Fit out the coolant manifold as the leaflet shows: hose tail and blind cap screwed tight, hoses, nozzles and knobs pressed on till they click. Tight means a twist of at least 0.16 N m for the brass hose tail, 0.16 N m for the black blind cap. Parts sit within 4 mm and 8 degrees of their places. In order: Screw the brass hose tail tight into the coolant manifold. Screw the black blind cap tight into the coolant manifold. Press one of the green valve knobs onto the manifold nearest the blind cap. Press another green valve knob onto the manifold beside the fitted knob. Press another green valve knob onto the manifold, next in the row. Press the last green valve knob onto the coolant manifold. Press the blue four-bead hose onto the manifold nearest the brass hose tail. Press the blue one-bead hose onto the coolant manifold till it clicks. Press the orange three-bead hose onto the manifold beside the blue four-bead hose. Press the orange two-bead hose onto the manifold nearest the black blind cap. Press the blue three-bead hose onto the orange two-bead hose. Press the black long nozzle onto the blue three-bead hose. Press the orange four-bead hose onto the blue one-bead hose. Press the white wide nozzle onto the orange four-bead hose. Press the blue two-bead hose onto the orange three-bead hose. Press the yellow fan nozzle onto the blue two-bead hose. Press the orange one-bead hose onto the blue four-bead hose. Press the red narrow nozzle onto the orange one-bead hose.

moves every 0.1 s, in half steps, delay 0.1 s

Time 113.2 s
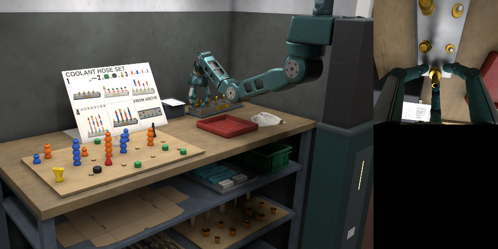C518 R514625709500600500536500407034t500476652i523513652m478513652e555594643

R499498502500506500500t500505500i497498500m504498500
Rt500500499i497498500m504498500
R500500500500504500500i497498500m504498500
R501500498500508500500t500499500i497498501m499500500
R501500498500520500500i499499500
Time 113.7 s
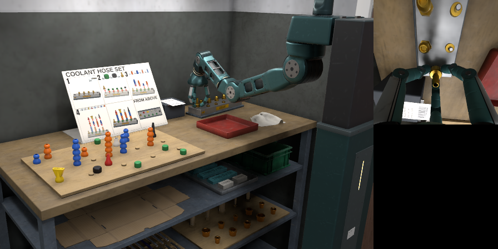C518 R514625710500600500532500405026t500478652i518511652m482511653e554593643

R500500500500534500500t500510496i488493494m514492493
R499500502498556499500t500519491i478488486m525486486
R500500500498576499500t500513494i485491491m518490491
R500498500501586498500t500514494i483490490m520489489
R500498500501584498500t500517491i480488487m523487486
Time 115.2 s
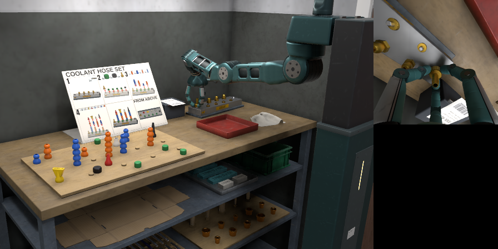C518 R514625709500600499444500417024t500479652i517510652m482510652e546574644

R500500500500480500500t500499499i501501499m499501499
R500502500500466500500t500498499i502501499m498501499
R500502500500442500500t500497499
R500500500500422500500t500498500
R503500499500412500500t500500501i501501501m498501501
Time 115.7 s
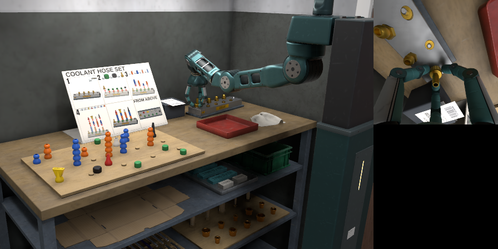C518 R514625710501600500473500404030t500476651i520511651m480512652e548583643

R503500499500414500500t500499501i502501501
R502500501499430502500t500499501i502501501m498501501
R500500500501448503500t500498501
R500500500502472501500
R500502500500490500500
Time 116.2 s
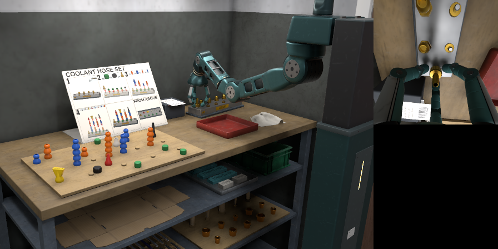C518 R514625710500600501534501406033t500475652i521512652m478513653e554593643

Ri501501500
hold
Rt500503500i498499500m503498500
R501500498500502500500t500505500i496498500m505497500
R501500498500504500500t500505500
R499500497500504500500t500505500i496498500m505497500
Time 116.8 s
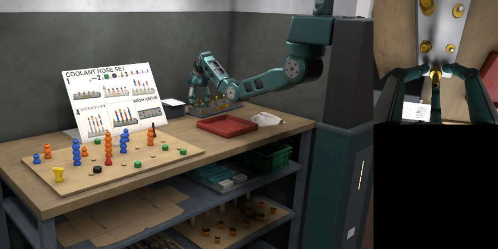C518 R514625710500600500535500406030t500477652i521512652m480512653e555593643

R501500498500504500500t500502500i496498500m501500500
R500500500500504500500t500500499
R500500500500508500500t500506498i495497498m507496497
R500500500500520500500t500517492i483490490m521488488
R500500500500534500500t500522489i476486484m527484482
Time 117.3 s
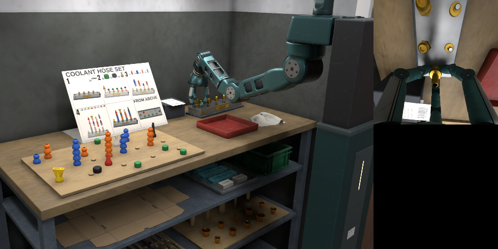C518 R514625709500600500531500405024t500479652i517510653m482510653e554593643

R500500500498556499500m526485483
R501500498498576499500
R501498498501586498500t500520490
R501498498501584498500t500521489i476486484m527484482
R501498498501570498500t500524487i473484481m530483479
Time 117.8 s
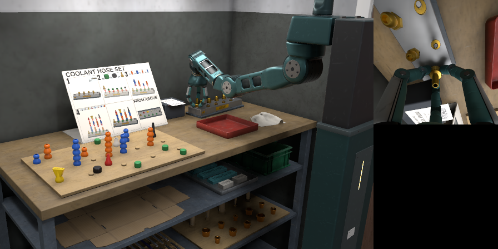C518 R514625709500600500478500402021t500481652i516509651m484509652e549587643

R503498499500552500500t500526485i470483478m532481476
R503498499500528500500t500524487i473485481m529483479
Rt500526485i470483478m532481476
Rt500527484i469482476m534480474
hold
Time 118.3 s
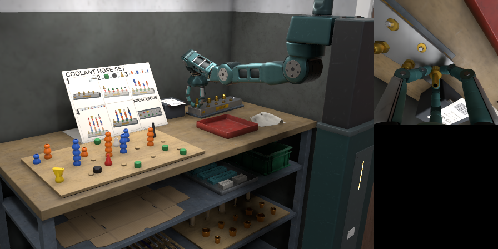C518 R514625709500600500443500418020t500481652i516509651m484509652e546575644

Rt500521489i476486484m527484482
R501498498500498500500t500507497i491495496m510494496
R501498498500496500500t500499500i501500500m499500500
R501498498500494500500t500499500
R502500501498492499500t500499500i501501500m499501500
R500500500498480499500t500498499i502501499m499501499
R500500500500464500500t500496499i503502499m497502499
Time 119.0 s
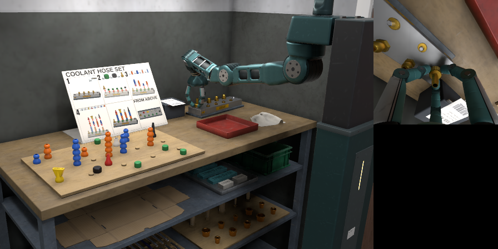C518 R514625709500600500446500416025t500479652i517510652m482511653e546576644

R500500500502442501500t500497500i503502500
R500500500499424502500m498501500
R500500500499412502500m498501501
R502500501500412500500i502501501
R502500501502428501500t500499500
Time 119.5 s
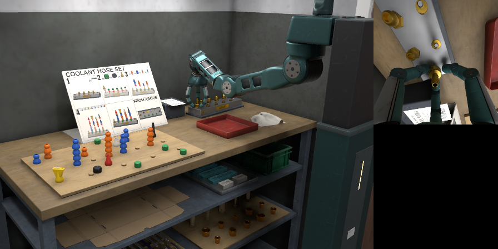C518 R514625709500600499497499400032t500475652i521512652m479512652e551589642

R500500500502448501500
R500500500500472500500
hold
hold
hold
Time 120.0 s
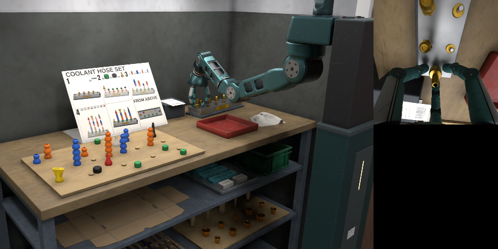C518 R514625709501600500536500407034t500474652i522513652m478513653e555593643

R501500498499502502500t500504500i496498500m505497499
R501500498499504502500
R500500500500506500500t500504500i496498500m505497500
R500500500t500504500i496498500m504498500
R500500500500504500500t500499500i496498500m499500500
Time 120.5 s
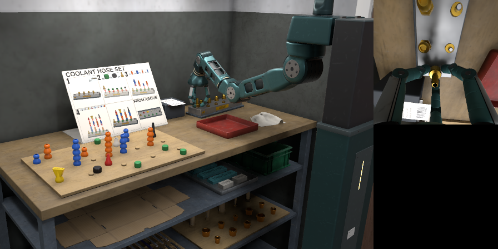C518 R514625709500600500533500406026t500478652i518511652m482510653e555594643

R500500500500508500500i496497500
R500500500500520500500t500506497i493496496m508495496
R500500500500534500500t500516494i483490490m520489490
R500502500500556500500t500519492i479488486m524486487
R500500500498576499500t500520490i477486484m525485484
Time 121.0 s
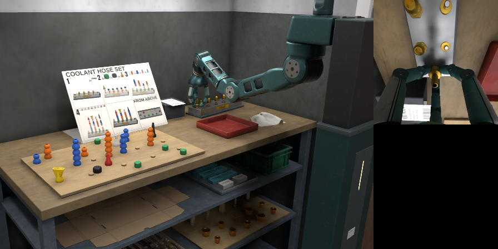C518 R514625709500600500515500401022t500479652i516509652m483510652e553593643

R500500500498586499500
R500500500501586498500t500520490i476486484m526485483
R500498500501570498500t500523488i473484481m530483480
R500498500501552498500t500525486i470483477m532482476
R502498501500528500500i469482477m533481476
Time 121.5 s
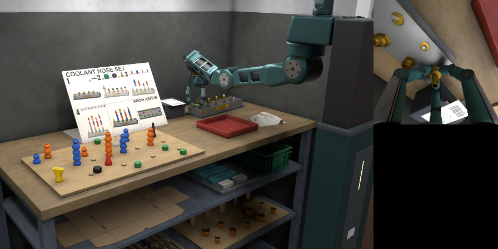C518 R514625709500600499450499414021t500480651i515509651m484509652e547580643

R502498501500510500500t500526485i469482476m533481475
hold
hold
R502498501500498500500t500520489i475486483m527485482
R502498501500496500500t500507497i491495495m510495495
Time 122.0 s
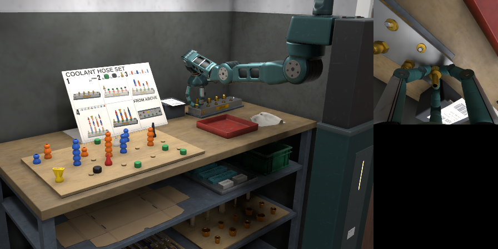C518 R514625709500600499443500418020t500481651i515509651m484509652e546574644

R502498501500496500500t500499500i501500500m499500500
R502498501500492500500t500499500
R500500500500480500500t500498500i501501500m499501500
R500500500500464500500t500498500i501501500m499501500
R500500500500442500500t500497500i502501500m498501500
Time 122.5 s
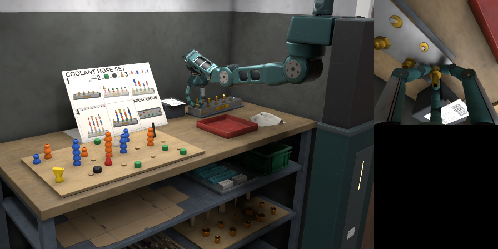C518 R514625709500600500452500412026t500478652i518510652m481511652e546577644

R500502500500424500500t500498500i502501499m498501499
R501502498500414500500t500500499
R501500498500414500500t500500501i503501500m498501500
R502500501502428501500t500499501
R500500500499446502500t500498501i503501501
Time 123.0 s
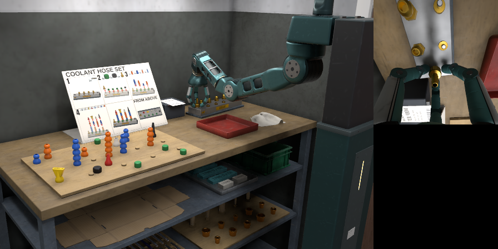C518 R514625709501600500518500402031t500476652i520512651m479512652e552591642

R500500500499472502500
R500500500500490500500
hold
R500500500
Rt500503500i498499500m502499500
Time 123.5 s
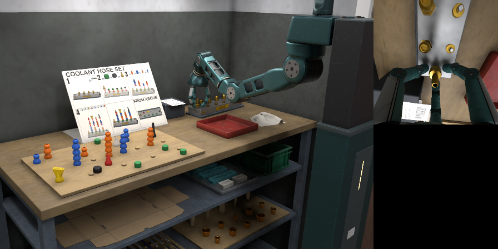C518 R514625709500600500536500407034t500474652i522513652m478513652e555594643

R500498500500502500500t500505500i496498500m504498500
R500498500500504500500
R498500499500506500500t500505500i496498500m504498500
R498500499500506500500t500499500i496498500m504498500
R500500500500504500500t500499500i496498500m499500500
R500500500500506500500t500507497i493496497m507496497
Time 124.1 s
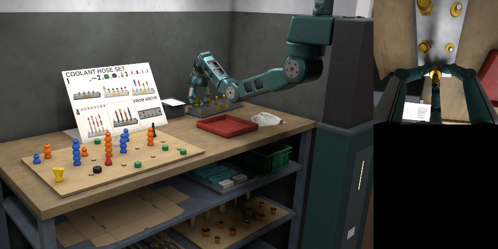C518 R514625710500600500533500405026t500479653i518510653m482511653e554593643

R500500500500518500500t500519492i480489488m520488488
R500500500500534500500t500522489i476486483m526485483
R500500500500558500500i477487484m525486484
R498500499500576500500i477487485
R498498499500586500500t500520490i477487485m525486484
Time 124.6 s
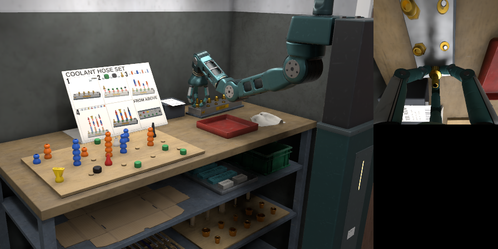C518 R514625709500600500509500400021t500481652i516509651m483510652e552591642

R500498500500584500500t500523488i474485482m528484481
R500498500501570498500t500525486i471483479m531482478
R500498500501552498500t500527484i469482476m533481475
R500498500500528500500
R500498500500510500500
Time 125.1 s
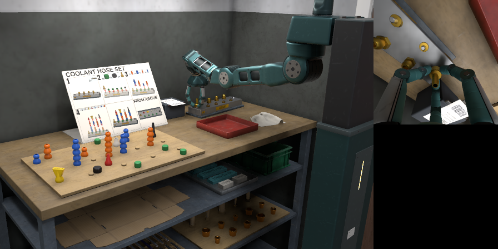C518 R514625709500600500446500416021t500481652i516509651m483510652e546577644

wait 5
R500496500
hold
hold
Rt500514493i483491490m518490490
R500496500500498500500t500499500i499500500m501500500
R500496500500496500500i501500500m499500500
R500496500500492500500t500499500i501500500m499501500
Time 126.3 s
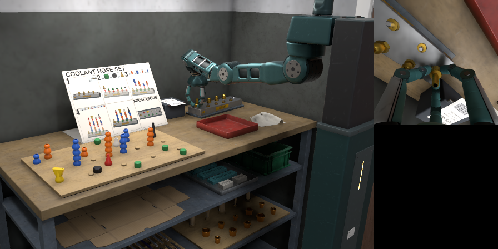C518 R514625709500600500443500418022t500480652i517510652m483510652e546574644

R500498500500480500500t500499499i501500499m499501499
R500500500500464500500t500498499i501501499m498501499
R500502500500442500500t500497499i502501499
R500502500498424499500t500498500m498501500
R503502499500412500500
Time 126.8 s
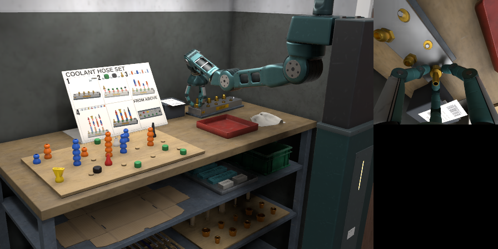C518 R514624710500600500466500406029t500477651i519511651m480511651e548583643

R503500499499414502500t500499501i502501501m498501501
R502500501500428500500t500499501
R500500500500448500500t500499501
R500500500500472500500
R500502500499490502500t500499500i501501500
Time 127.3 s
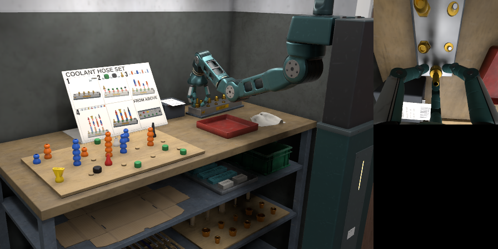C518 R514624710501600500532500405033t500475652i521512652m478513652e554593643

R500500500
hold
Rt500503500i498499500m502499500
R501502498500502500500t500505500i496498500m504498500
R501502498500504500500
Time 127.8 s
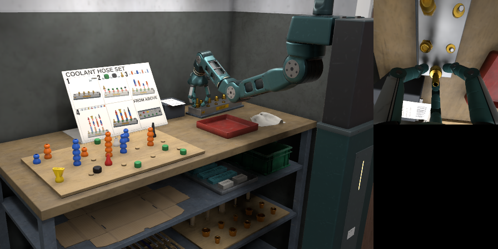C518 R514625710500600500536500407034t500474652i522513652m478513652e555593643

R501502498500506500500t500505500i496498500m504498500
R500500500500506500500t500505500i496498500m504498500
Rt500499500i496498500m504498500
R501500498500506500500t500499499i496498500m500500499
R501500498500520500500t500512495i488493494m513492493
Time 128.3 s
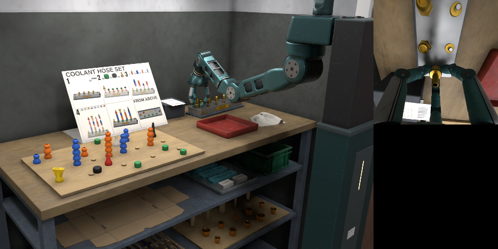C518 R514625710500600500532500405024t500479653i518510653m482510653e555593643

R500500500500536500500t500524489i477486485m525485484
R499500502499556497500t500527486i473484480m530483479
R500500500501576498500t500521489i478487485m524485484
R500498500500586500500
R500498500500584500500t500522489i476486484m526485483
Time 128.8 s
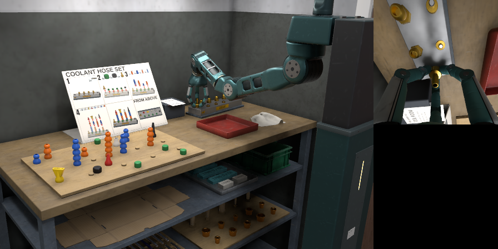C518 R514625709500600500494500400020t500481652i515509652m484509652e551589642

R500498500501570498500t500525487i473484481m529483480
R502498501501552498500t500527484i471483477m531481476
R502498501500528500500t500522488i476486483m526484483
R503498499500510500500t500520490i478487485m524485485
Rm524485485
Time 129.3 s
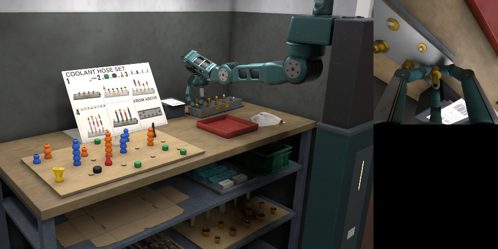C518 R514625709500600500443500418020t500481652i515509652m484509652e546575644

Rt500522489i476486484m526484483
Rt500518491i480488487m521487487
R502498501500498500500t500506498i493496497m508495497
R502498501500496500500t500499500i501500500m499500500
R502498501500494500500t500499500
R502500501500492500500t500498499i501501499m499501499
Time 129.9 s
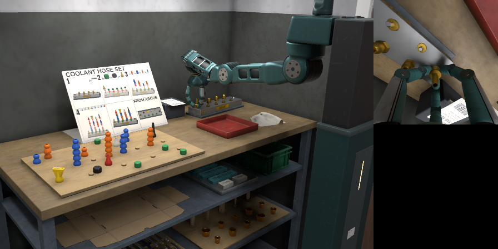C518 R514625709500600500443500418023t500480653i516509652m483510653e546575644

R500500500500482500500t500498499i501501499m499501499
R500500500500466500500t500496500i504503500m497502500
R500500500499442502500i505503500m496502500
R500500500499422502500m497502500
R501500498500412500500t500498500m499501500
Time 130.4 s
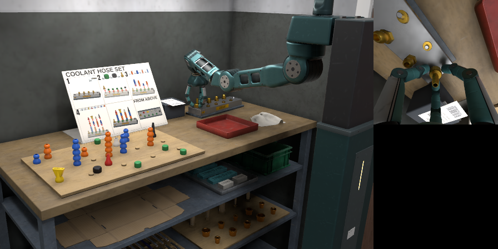C518 R514625709500600500466500406032t500476652i520512652m479512652e548584643

R501500498500412500500t500499500
R502500501500428500500
R501500503500448500500
R500502500500472500500
hold
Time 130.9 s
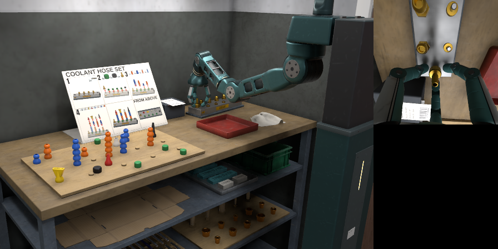C518 R514625710500600500532500405035t500474652i523513652m477513652e554593643

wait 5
R500500500
hold
hold
R500500500500502500500t500505500i497498500m504498500
R500500500500504500500
R500500500500504500500i497498501m504498500
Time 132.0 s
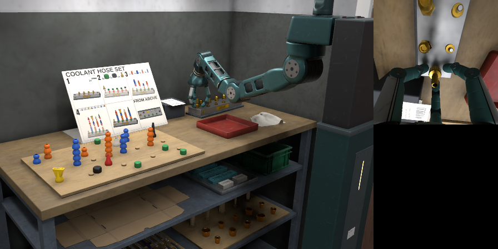C518 R514625709500600500535500406034t500475652i522513652m478513652e555594643

R500500500500504500500t500505500i497498501m504498500
R500500500500504500500t500499500i497498500m504498500
R500500500500508500500t500499500i495497500m500500501
R500500500500520500500i495497500m499500500
R500500500500534500500t500501500i499500500m502499500
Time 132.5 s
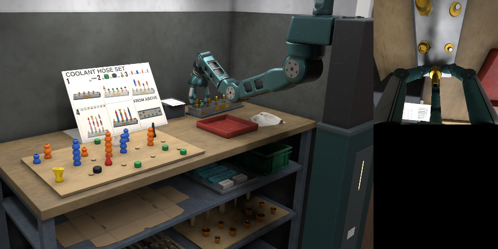C518 R514625709500600500531500405026t500478653i518510653m482511653e554593643

R500500500500556500500t500511496i488493493m514492493
R498500499500576500500t500521490i477487484m526485484
R499500502500586500500t500521489i476486483m527484482
R499498502500584500500t500521489i476486484m527484482
R499498502501570498500t500523487i473485481m530483479
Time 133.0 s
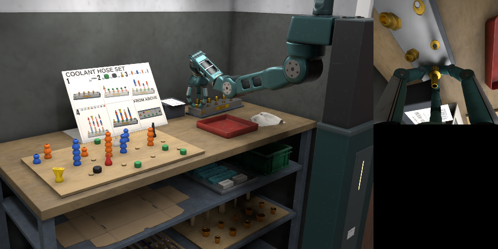C518 R514625709500600499478499402021t500480652i515509651m483510652e549587643

R501498503501550498500t500525486i470483478m533481476
R501496503501528498500t500527484i469482476m534480474
Rt500526485
hold
R502496501
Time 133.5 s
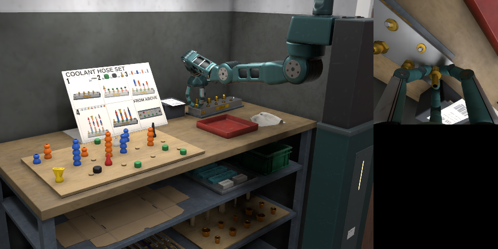C518 R514625709501600500443500418020t500481651i515509651m483510652e546574644

hold
hold
R502496501500498500500t500520489i475486483m527485482
R501496503499496502500t500507497i491495496m510494496
R501496503499494502500t500499500i501500500m499500500
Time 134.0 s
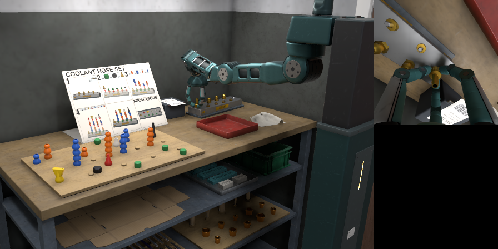C518 R514625709500600500443500418021t500481651i515509651m483510652e546575644

R502496501500492500500t500499500
R502498501500482500500t500498499i501500499m499501499
R500500500500466500500t500498500i501500499m499501499
R500502500500442500500t500496500i502501499m498501499
R500502500500422500500t500498500
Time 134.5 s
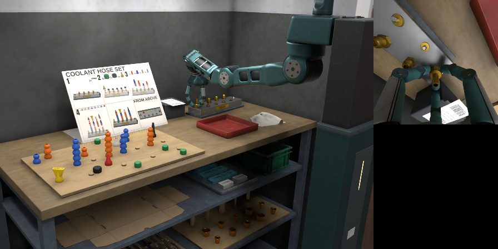C518 R514625710500600499455500411027t500478651i518510652m480511652e547580644

R500502500500412500500
R500500500502412501500i503502500m498501500
R503500499502428501500t500499501i503502501
R503500499500448500500
R500500500499472502500
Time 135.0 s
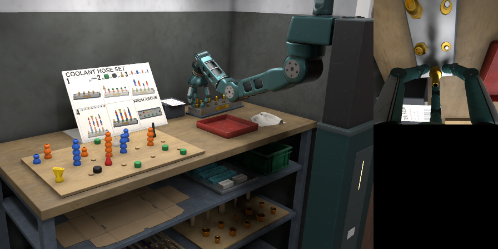C518 R514625710500600501524501403032t500476652i521512651m478513652e554593642

R500500500499490502500t500499500
hold
hold
R500500500500502500500t500504500i496498500m503498500
R500500500500504500500
R498500499500506500500t500504500
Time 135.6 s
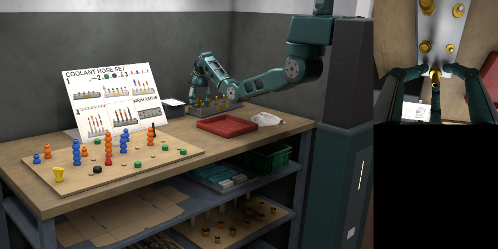C518 R514625710500600500536500407034t500475652i522513652m478513652e555594643

Rt500504500i496498500m503498500
R500500500500504500500t500504500i496498500m503498500
R500500500500508500500t500499500i496498500
R500500500500520500500t500501500i499499500m501500500
R500500500498534499500t500512495i487492493m513492493
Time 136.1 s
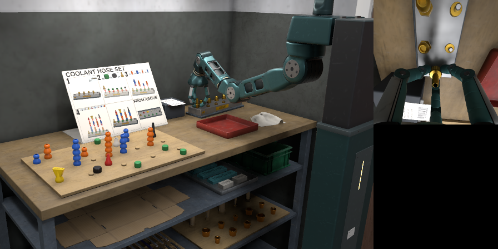C518 R514625710500600500531500405025t500479653i517510653m482511652e554594643

R500500500499556497500t500523489i475485483m525486484
R500500500501576498500t500529483i467481474m533481475
R498498499503586499500
R500498500501586498500t500527484
R500498500500570500500m531482477
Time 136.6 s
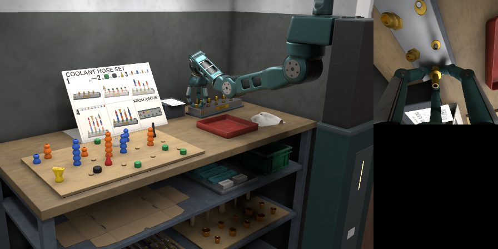C518 R514625710500600500479500402020t500481652i515509651m483510651e549587642

R500498500500552500500
R500496500500528500500
R500496500501510498500
hold
hold
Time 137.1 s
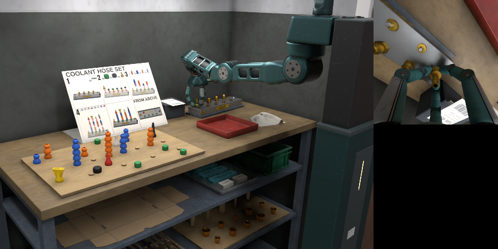C518 R514625709501600500443500418020t500482652i515509651m483510651e545573644

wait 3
R500494500
hold
hold
R500494500502498501500t500514493i482490490m517490490
R500494500502496501500t500499500i499500500m501500500
R500494500500496500500i501500500m499500500
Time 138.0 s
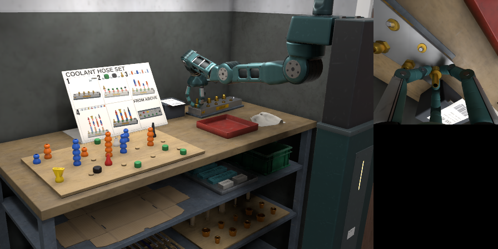C518 R514625709501600500443501418021t500481652i516509652m483510651e545574644

R500496500500492500500t500499500i501501500m499501500
R502498501500480500500t500499499i501500499m499501499
R503502499497466501500t500498500i501500499m498501500
R500502500497442501500t500496500i502501499m497502500
R500502500500422500500t500497500
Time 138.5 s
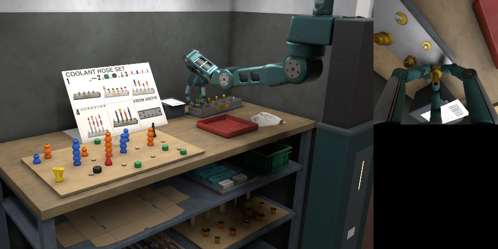C518 R514624710500600500460500408027t500478652i519511652m481511652e547580643

R501502498500414500500m499500500
R501500498500414500500i502501500
R502500501499428502500t500499500m499500500
R502500501499448502500i502501501
R502500501500472500500m499501501
